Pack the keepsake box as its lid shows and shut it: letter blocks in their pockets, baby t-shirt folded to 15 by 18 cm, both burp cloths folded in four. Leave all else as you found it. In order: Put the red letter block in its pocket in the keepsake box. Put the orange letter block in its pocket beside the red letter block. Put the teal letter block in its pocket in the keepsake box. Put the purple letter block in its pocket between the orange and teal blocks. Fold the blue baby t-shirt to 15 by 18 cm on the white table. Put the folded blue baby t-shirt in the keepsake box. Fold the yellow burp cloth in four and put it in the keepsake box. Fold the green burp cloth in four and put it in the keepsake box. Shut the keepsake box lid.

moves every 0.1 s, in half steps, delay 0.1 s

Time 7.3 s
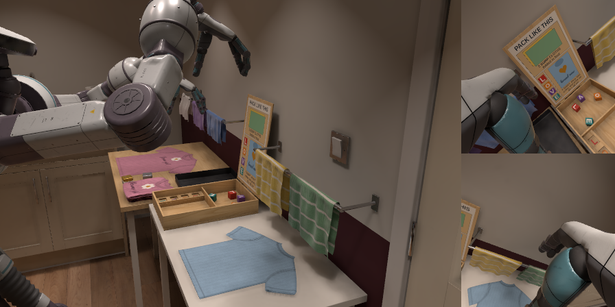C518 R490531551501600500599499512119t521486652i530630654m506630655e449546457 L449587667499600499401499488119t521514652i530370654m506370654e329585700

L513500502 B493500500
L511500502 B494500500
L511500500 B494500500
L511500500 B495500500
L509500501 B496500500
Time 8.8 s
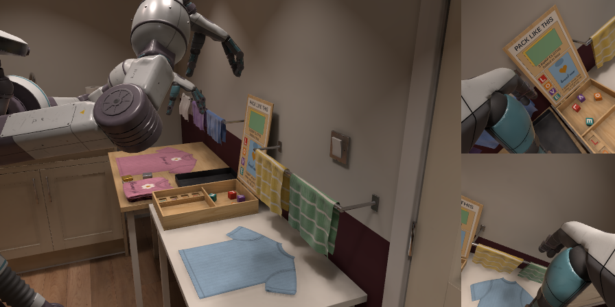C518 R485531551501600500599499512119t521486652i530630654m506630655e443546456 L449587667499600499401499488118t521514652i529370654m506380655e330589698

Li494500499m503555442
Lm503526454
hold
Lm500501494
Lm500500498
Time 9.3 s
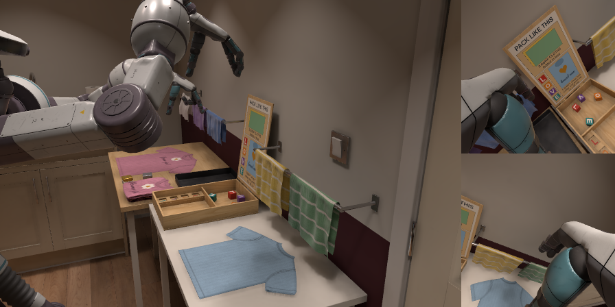C518 R485531551501600500599499512119t521486652i530630654m506630655e443546456 L449587667499600499401499488085t521514652i522371653m509446594e330589698

hold
L502502499t500498500i500509502
L507512495502506499500t500495501i500512502
L514526491506512498500t500492501i500514501
L521542486509518497500t500491501i500511500
L526552484511522496500t500490500i500510500
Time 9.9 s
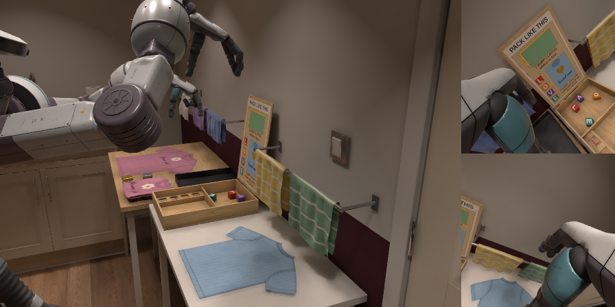C518 R485531551501600500599499512119t521486652i530630654m506630655e443546456 L451591665500600502400501493071t522507653i522385654m509446593e331590697

L529556481511524496500t500490500i500510500
L529556481511524496500t500489500i500511500
L529556481511524496500t500489500i500511500
L528556482511524496500t500489500i500506500
L528554482511524496500t500489500i500505500
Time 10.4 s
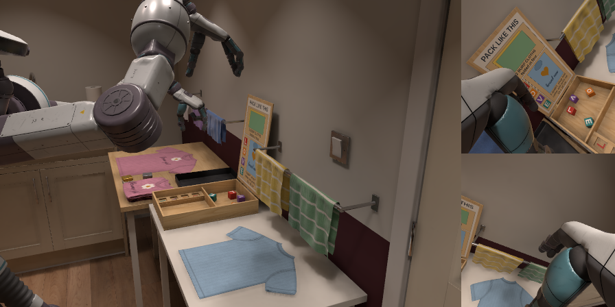C518 R485531551501600500599499512119t521486652i530630654m506630655e443546456 L459605661505599512401503515046t522491653i522402654m509446593e333597695

L528556482511524496500t500489500i500504500
L528556482511526496500t500498500i500504500m500500499
L528556482511526496500t500491499i501513498m500500497
L528556482511524496500t499500500i500501500m499500500
L528556482511524496500t500497500m500500501
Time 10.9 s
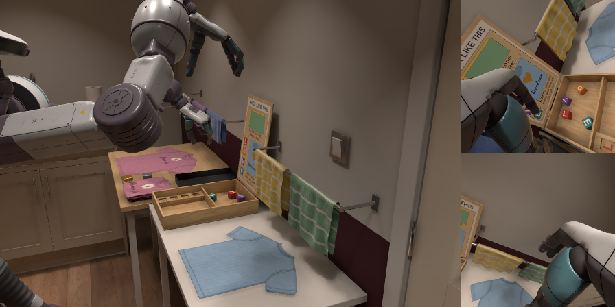C518 R485531551501600500599499512119t521486652i530630654m506630655e443546456 L467620657512597520408503538029t522478653i522412654m509446591e336604693

L529556481511524496500
L528556482511524496500
L528556484511524496500
L529556486511524496500
L530560488511524494500
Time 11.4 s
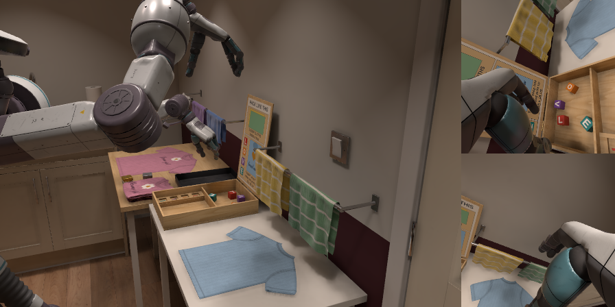C518 R485531551501600500599499512119t521486652i530630654m506630655e443546456 L475635652520594527418501558031t521477653i522407654m509446593e340611689

L530562489509524495500
L534566494506524494500
L537568498506524494500
L537570502506524494500
L538568500506524492500
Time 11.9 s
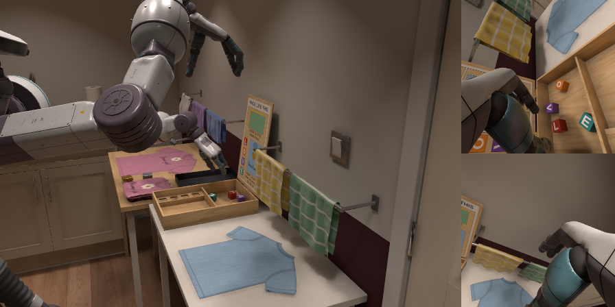C518 R485531551501600500599499512119t521486652i530630654m506630655e443546456 L484652651531591528433500574031t522477653i522407654m509446593e344619684

L537568502506524492500
L537568502504522494500
L532560501504520494500
L527552499504518494500
L522540501502512495500
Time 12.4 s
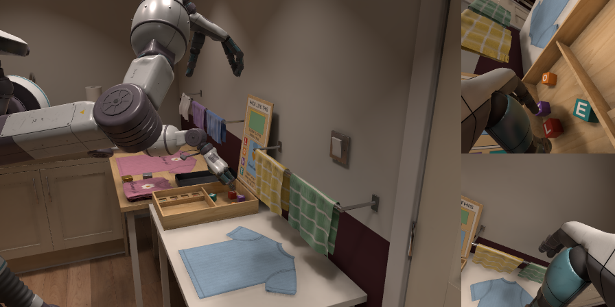C518 R485531551501600500599499512119t521486652i530630654m506630655e443546456 L494669651542588524450501587031t522477653i522407654m509446593e350626678

L515528501503508497500
L506514500
L502504499
L500500500500500500500
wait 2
Lt500499500i500501500
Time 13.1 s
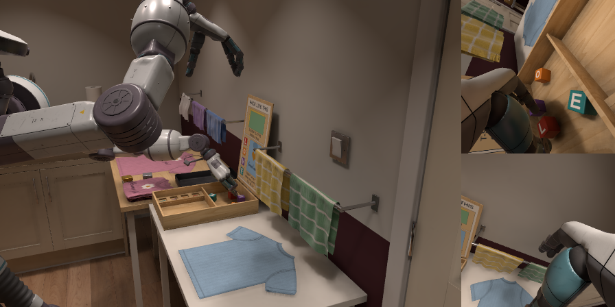C518 R485531551501600500599499512119t521486652i530630654m506630655e443546456 L497674651545587523455500589031t522477653i522407654m509446593e353629675

L501502504t500496500i500504500
L503506508500502500500
L502508506t500496500i500504500
L501510502t500499500i500501500
L500512500t500490499i501510499m500500498
L500512500t500498500i500502500m500500501
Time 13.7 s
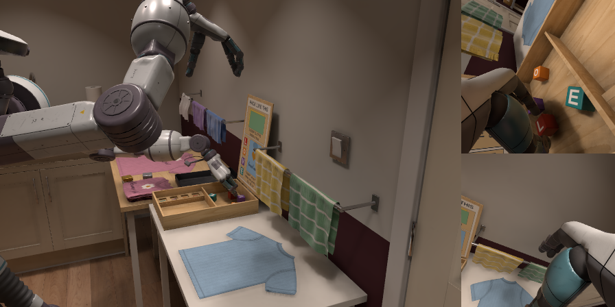C518 R485531551501600500599499512119t521486652i530630654m506630655e443546456 L497675652545587522455500590025t522473653i522411654m509446593e353629675

L500510500t500494499i501506499m500500499
L500506500t500503501i500496501m500500501
hold
hold
Lt500501500
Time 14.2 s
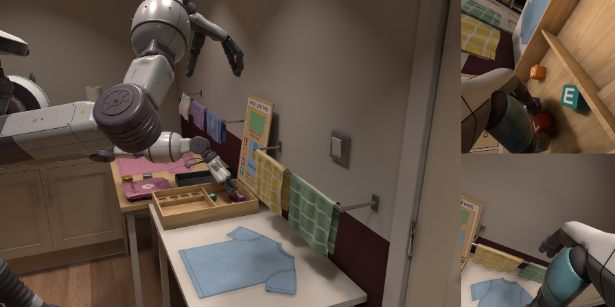C518 R485531551501600500599499512119t521486652i530630654m506630655e443546456 L497678652545587522455500589020t522470653i523414655m509446592e353630675

Lt500496500i500503500
Lt500493500i500506500
Lt500494500i500506500
Lt500495500i501506500
Lt500499499i500502499
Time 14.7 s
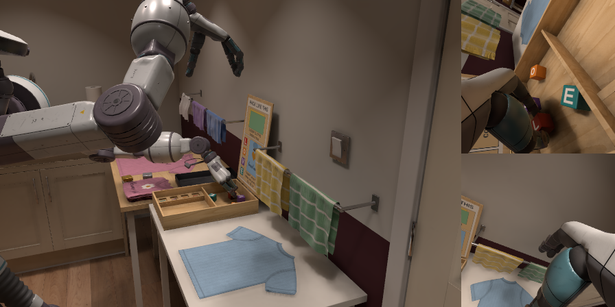C518 R485531551501600500599499512119t521486652i530630654m506630655e443546456 L497677652545587522455500589014t522466654i523417655m509446593e353630675

Lt500495498i501506498m500500499
Lt500490497i501510497m500501496
Lt501487497i502512497
Lm500500496
Lm500500496
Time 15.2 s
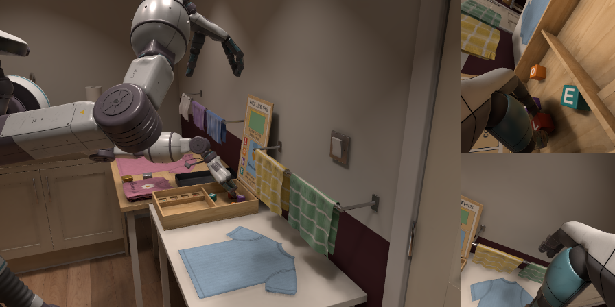C518 R485531551501600500599499512119t521486652i530630654m506630655e443546456 L497677652545587522455500589011t521464653i523419654m509447589e353630675

Lm500500496
Lt501489497m500500496
hold
Lm500500496
hold
L500496500t502489498m500500497
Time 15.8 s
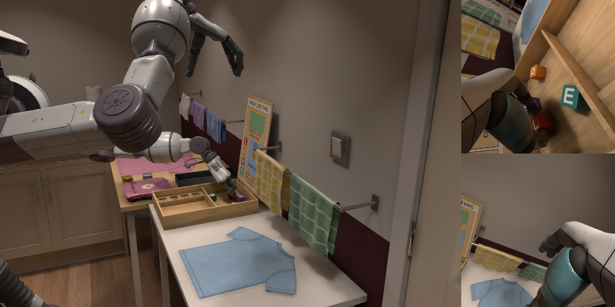C518 R485531551501600500599499512119t521486652i530630654m506630655e443546456 L497677652545587522455500589011t521464653i524419655m509446583e353630675

L498484501m500499498
L497470499
L496456499
L493450498500498500500m500499499
L489452498500494500500
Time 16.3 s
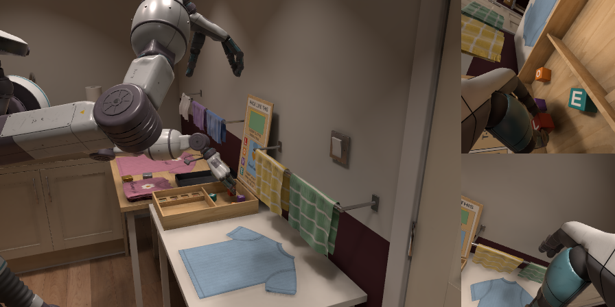C518 R485531551501600500599499512119t521486652i530630654m506630655e443546456 L497672652545586522455500589012t522464653i524419655m509445580e353628676

L482464496500486500500
L478478497500478500500
L476490498498472501500
L475498496498468501500
L473500497500468500500
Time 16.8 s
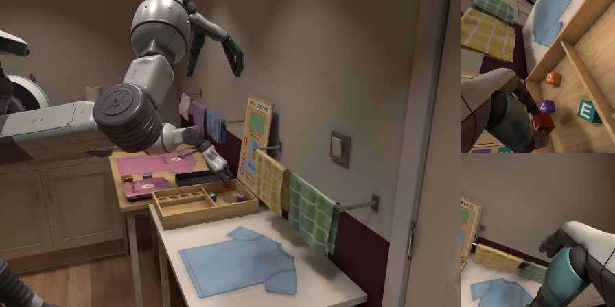C518 R485531551501600500599499512119t521486652i530630654m506630655e443546456 L492664651541587529442500582012t522464653i524419655m509444579e348625680

L473502495500468500500
L473500495500468500500
L473500495500468500500
L472500497502468499500
L472500497502468499500
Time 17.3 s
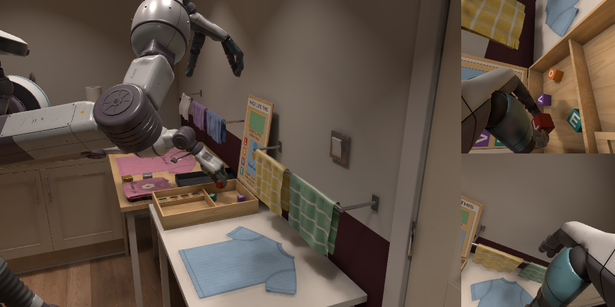C518 R485531551501600500599499512119t521486652i530630654m506630655e443546456 L484664651530587539421500561012t522464653i524419655m509444579e342628680

L473500497500468500500e490518491
L473498497500466500500e494518489
L473500497500466500500
L473502497502468499500
L473502497502468499500
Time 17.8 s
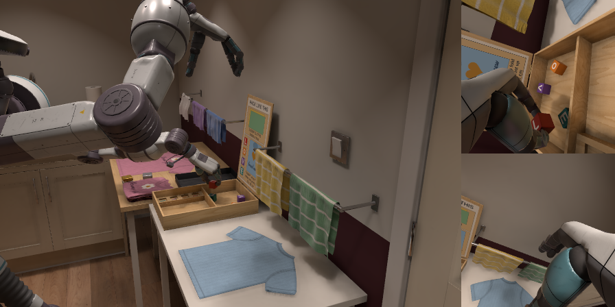C518 R485531551501600500599499512119t521486652i530630654m506630655e443546456 L477664650519587546407500537012t522464653i524419655m509444579e339633677

L472500499501468502500
L474498498501468502500
L473500497501468502500
L473502497501468502500
L473502497501468502500
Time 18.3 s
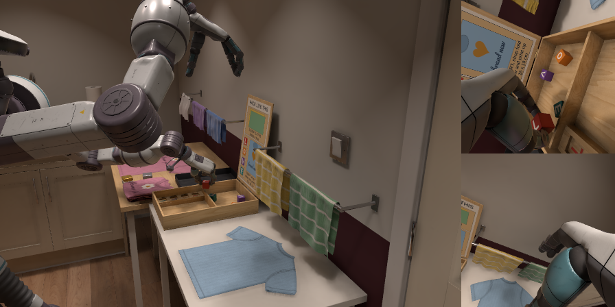C518 R485531551501600500599499512119t521486652i530630654m506630655e443546456 L468664650503587549400501506012t522464653i524419655m509444579e339639672

L473502497503468501500
L473502497503468501500
L475504500501468502500
L479510501501470502500
L481518500501476502500
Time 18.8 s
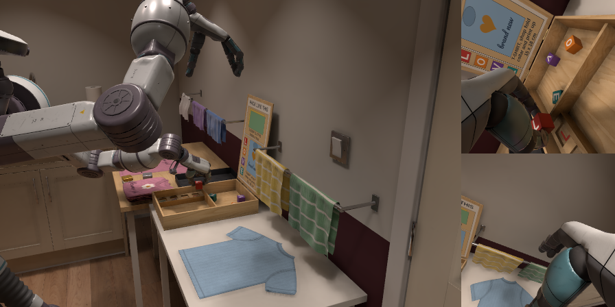C518 R485531551501600500599499512119t521486652i530630654m506630655e443546456 L461664650489587548403501477012t522464653i524419654m509444579e342645666

L487530500501488502500
L492534503
L495530504
L499520503
hold
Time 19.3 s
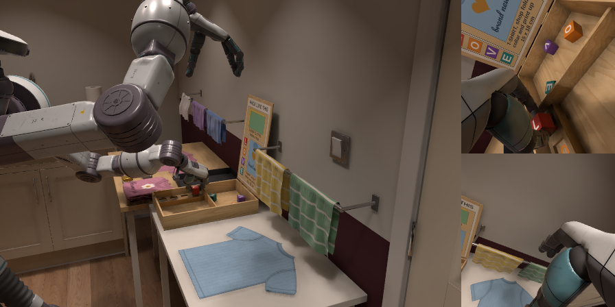C518 R485531551501600500599499512119t521486652i530630654m506630655e443546456 L457670650483587547406500466012t522464653i524419655m509444579e341649663

L500504500
hold
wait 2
L500502500
hold
L500504500
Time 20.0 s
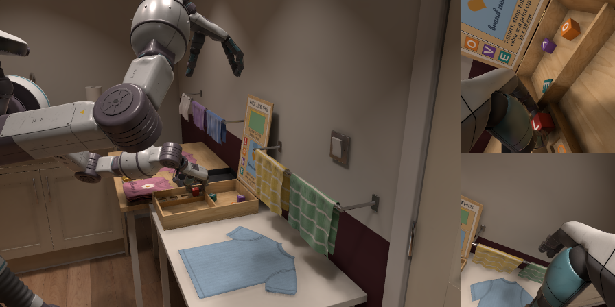C518 R485531551501600500599499512119t521486652i530630654m506630655e443546456 L457672650483587547406500466012t522464653i524419654m509444579e340649663

L500506500t503489497i501510498
L500500500
hold
hold
hold
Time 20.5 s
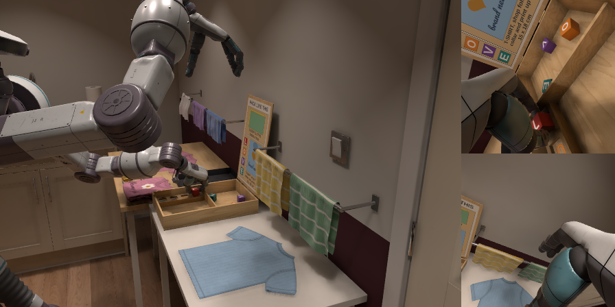C518 R485531551501600500599499512119t521486652i530630654m506630655e443546456 L457672650483587547406500466012t523464653i523419655m509444579e340649663

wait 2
Lt500489497i502511497
L500502500500498500500
hold
L502504499
hold
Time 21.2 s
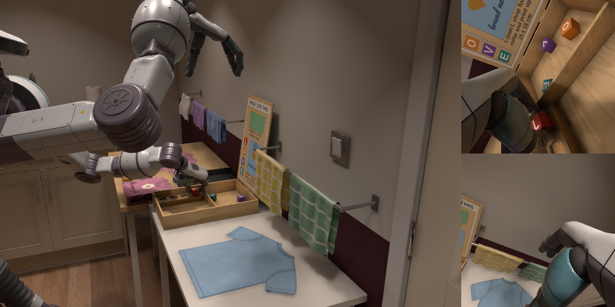C518 R485531551501600500599499512119t521486652i530630654m506630655e443546456 L457672650483587547406500466012t523464653i523419655m509444579e340649663

L500500500
hold
hold
hold
hold
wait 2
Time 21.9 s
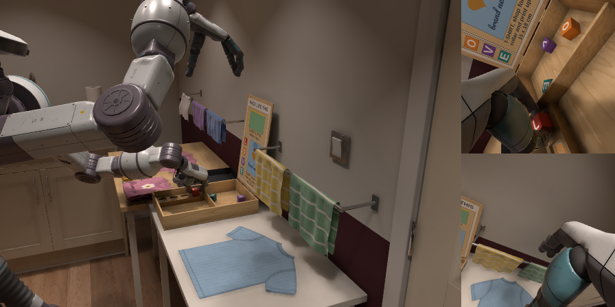C518 R485531551501600500599499512119t521486652i530630654m506630655e443546456 L457672650483587547406500466012t523465653i524419655m509444579e340649663

Lt500495499i500505499
Lt500501500i500499500
hold
L498500501i500499500
Lt500500499i500498500
Lt500501500i500498500
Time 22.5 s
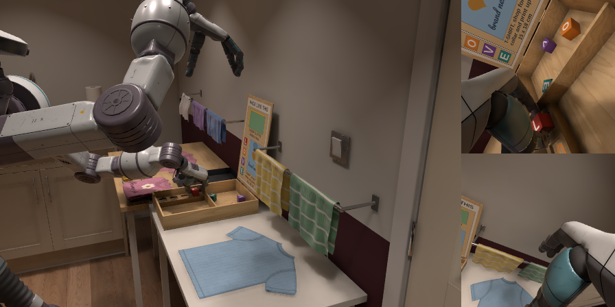C518 R485531551501600500599499512119t521486652i530630654m506630655e443546456 L457672650483587547406500466015t523467653i523418655m509444579e340649663

Lt500502500i500497500
Lt500502500
L500500500t500501500
Li499496500
hold
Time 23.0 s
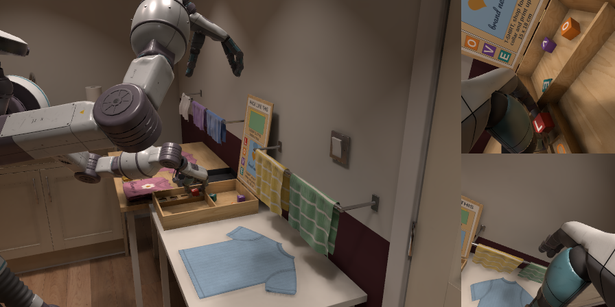C518 R485531551501600500599499512119t521486652i530630654m506630655e443546456 L457672650483587547406500466018t523469653i523417654m509444579e340649663

L500496500
L500490500
L500484500i500497501
L500482500i500500501m500501503
L495484498i500501500m500501505
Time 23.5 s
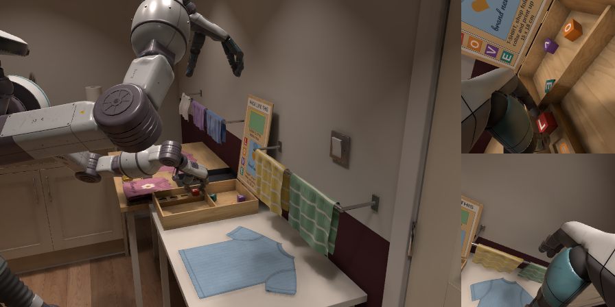C518 R485531551501600500599499512119t521486652i530630654m506630655e443546456 L457670650483587547406500466019t523469653i523414654m509444579e341649663

L488488496t499500500m500501508
L483492495m500501508
L485496494m500500507
L490498495m500500505
L493500498
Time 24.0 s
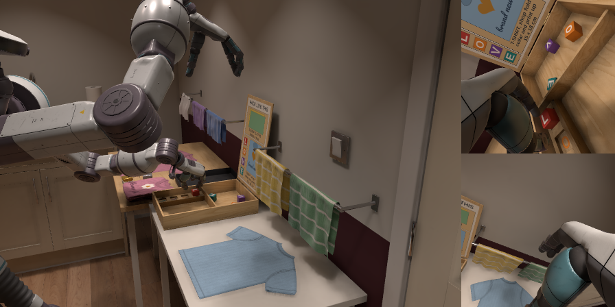C518 R485531551501600500599499512119t521486652i530630654m506630655e443546456 L454667649483587547406500466018t522469653i523415654m509446590e339648664

L496500499m500500502
hold
hold
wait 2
L500504500
L500506500
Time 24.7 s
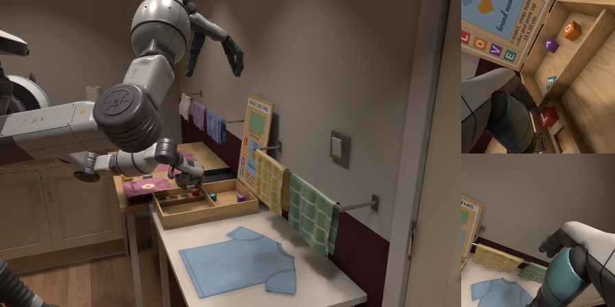C518 R485531551501600500599499512119t521486652i530630654m506630655e443546456 L453667649483587547406500466018t522469653i523415654m509446592e339649664

L500508500
L500506500
L500506500
L500508500
L500500500
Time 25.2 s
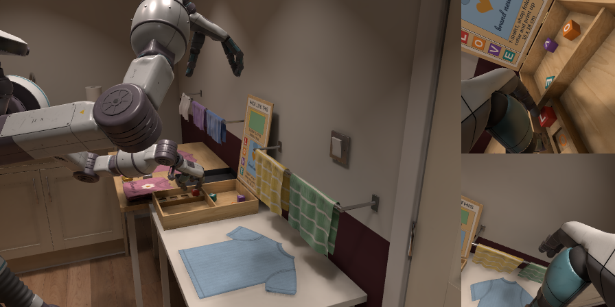C518 R485531551501600500599499512119t521486652i530630654m506630655e443546456 L453668649483587547406500466018t522469653i523415654m509446592e338649664

Li500500501
hold
hold
hold
hold
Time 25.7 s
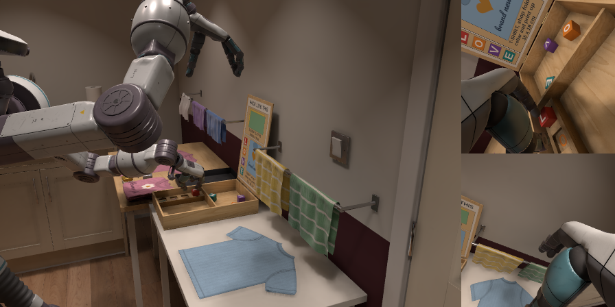C518 R485531551501600500599499512119t521486652i530630654m506630655e443546456 L453668649483587547406500466018t522469653i523415655m509446592e338649664

L506488498
L513474495t500502500i500497499
L526464489499496498500i500498499
L534466482499488496500
L541478477496480495500
L545492476494474494500t500501500
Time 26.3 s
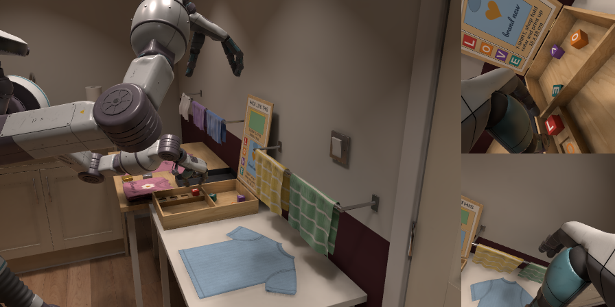C518 R485531551501600500599499512119t521486652i530630654m506630655e443546456 L457663647483587546407501464021t522470653i523413654m509446592e346649661

L546500475491472493500
L548500473492472490500
L548498473492472490500
L546498473493472492500
L546500475493472492500
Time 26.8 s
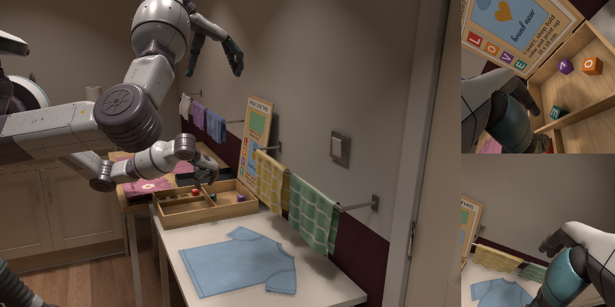C518 R485531551501600500599499512119t521486652i530630654m506630655e443546456 L468661640479591535418503442021t522471653i523413654m509446592e362654647

L546500475492472490500e555498451
L546500475492470490500
L546500475492470490500
L546500473493472492500
L546500473492472490500
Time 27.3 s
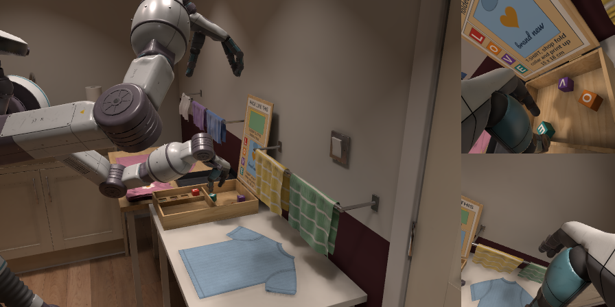C518 R485531551501600500599499512119t521486652i530630654m506630655e443546456 L481661633478595522437503422021t522471653i523413654m509446592e377653633

L546500475492472490500
L545504476492472490500e545496434
L541512477493474492500e538496434
L537524479495478491500
L531532485497482492500
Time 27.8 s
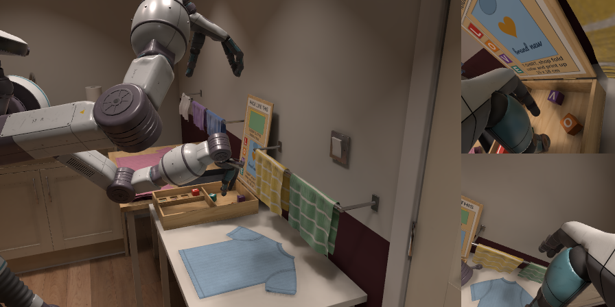C518 R485531551501600500599499512119t521486652i530630654m506630655e443546456 L493662626482598508460501408021t522471653i523413654m509446592e389652617

L523540492498488494500
L516532497501492496500
L511524496501494496500
L505512496
hold
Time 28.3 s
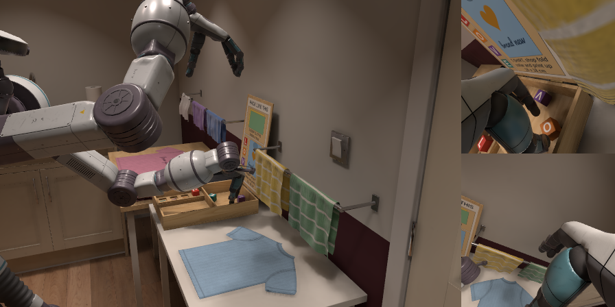C518 R485531551501600500599499512119t521486652i530630654m506630655e443546456 L500671623486599504473500404021t522471653i523413654m509446592e392652610

hold
hold
L501502502
L500506500
L500510500
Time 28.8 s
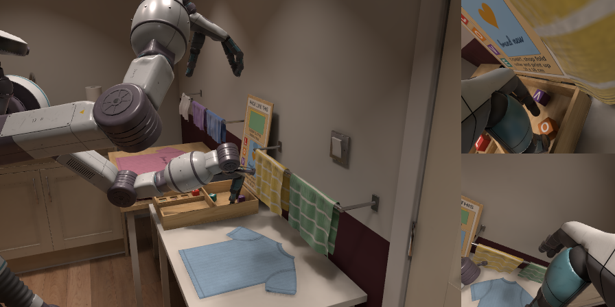C518 R485531551501600500599499512119t521486652i530630654m506630655e443546456 L500671623486599504474500404021t522471653i523413654m509446592e392652609

L500512500
L500512500
L500512500
L502512499
L502512499
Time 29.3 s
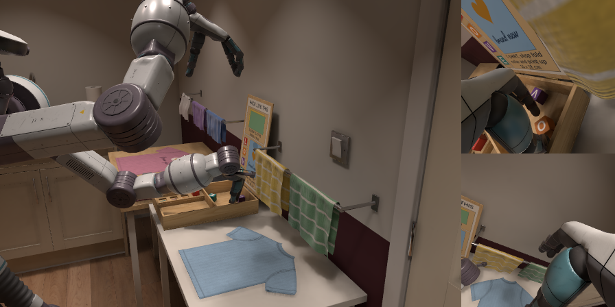C518 R485531551501600500599499512119t521486652i530630654m506630655e443546456 L500674623486599504474500404021t521471653i523413654m509446592e391653609

L502512499
L501512497t501501501
L501508497
hold
hold
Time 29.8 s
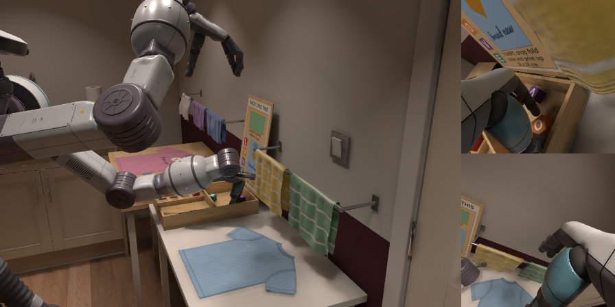C518 R485531551501600500599499512119t521486652i530630654m506630655e443546456 L501677623486599504473500404021t520471653i523413654m509446592e391653609

hold
Lt501497500i500501501
Lt501494500i500503501
Li500504500
Lt500495500i500507500
Lt500495500i501506500
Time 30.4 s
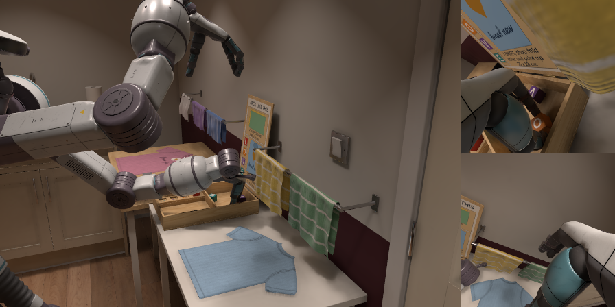C518 R485531551501600500599499512119t521486652i530630654m506630655e443546456 L501677623486599504473500404014t522466654i523416655m509446592e391653608

Lt500499500i500501500
Lt501494498i501505498m500500499
Lt501490497i501509497m500500496
Lt501488497i502512497
Lm500500496
Lm500500496
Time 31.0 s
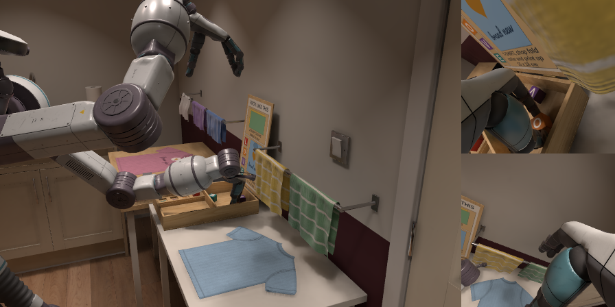C518 R485531551501600500599499512119t521486652i530630654m506630655e443546456 L501677623486599504474500404011t522464653i523418655m509446589e391653609

Lt501488497m500500496
Lm500500496
hold
Lm500500496
L500496500
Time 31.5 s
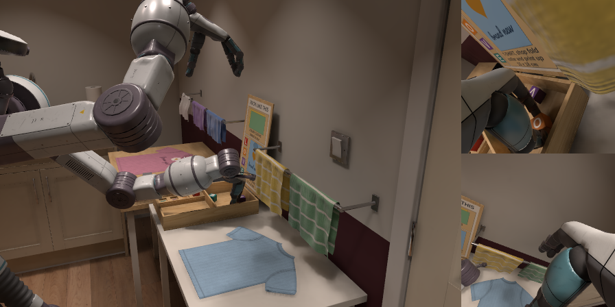C518 R485531551501600500599499512119t521486652i530630654m506630655e443546456 L501677623486599504474500404011t522464653i523418655m509446583e391653609

L498482501
L498464501m500499498
L501448502
L495442504501502502500
L482448508501508502500e497494528
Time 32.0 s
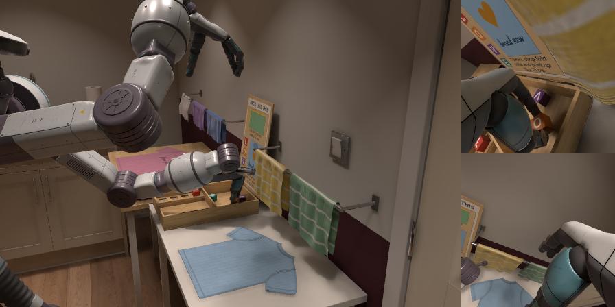C518 R485531551501600500599499512119t521486652i530630654m506630655e443546456 L500670623487599504474500404012t522464653i523418655m509445579e392652609

L469462513500516500500
L454480520498524501500
L443492526498528501500
L440500527498530501500
L439502525501530502500
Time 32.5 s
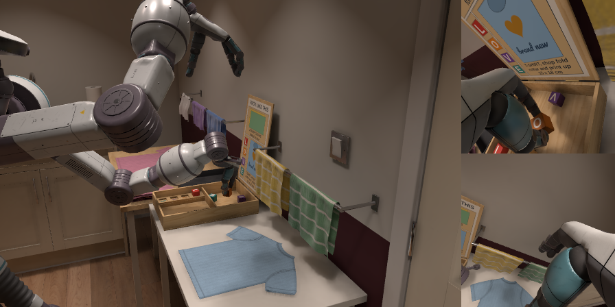C518 R485531551501600501599499512119t521486652i530630654m506630655e443546456 L491661627487599506458500409012t522464653i523418655m509445579e384655619

L439500525501530502500
L439500525498530501500
L439500525498530501500e426514555
L439500525500530500500
L440500527500530500500
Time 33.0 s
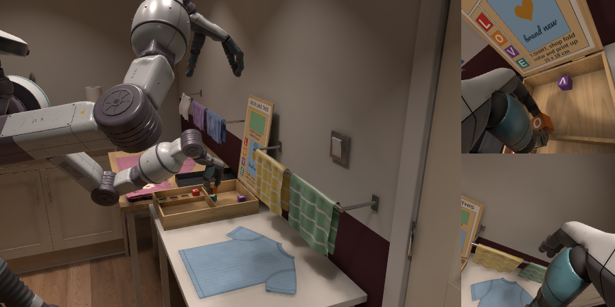C518 R485531551501600501599499512119t521486652i530630654m506630655e443546456 L475661634490599510434501424012t522464653i523418655m509445579e365661633

L438502528499530503500t502489497i501511497m500499499
L439500525499530503500
L439500525498530501500
L440500527498530501500
L440502527498530501500
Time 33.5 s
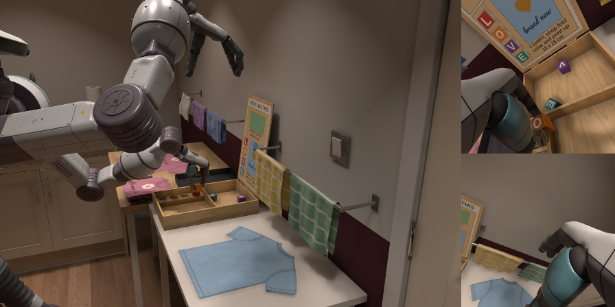C518 R485531551501600501599499512119t521486652i530630654m506630655e443546456 L459661641493599513416501446012t522464653i523419655m509444578e344662646

L445508525498528501500
L454518520500524500500
L471530514
L486538509
L496534506498500501500
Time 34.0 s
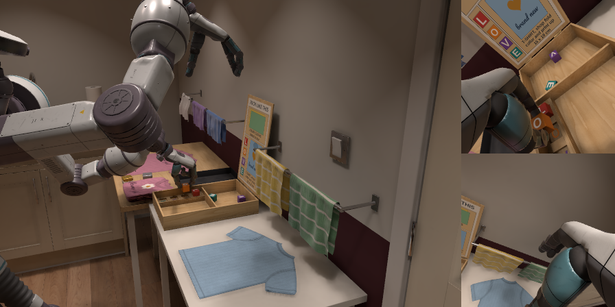C518 R485531551501600501599499512119t521486652i530630654m506630655e443546456 L447664646496599514406501466012t522464653i523419655m509444578e324660655

L499524504
L501512502
hold
hold
hold
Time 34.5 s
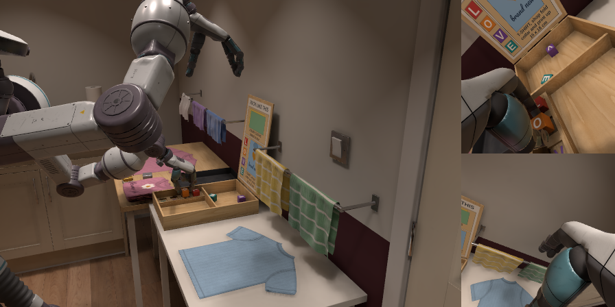C518 R485531551501600500599499512119t521486652i530630654m506630655e443546456 L446670647495599513406500466012t522464653i523419655m509444578e321661654

hold
L501502497
L501502496
L501502496
L501502497
L502504499
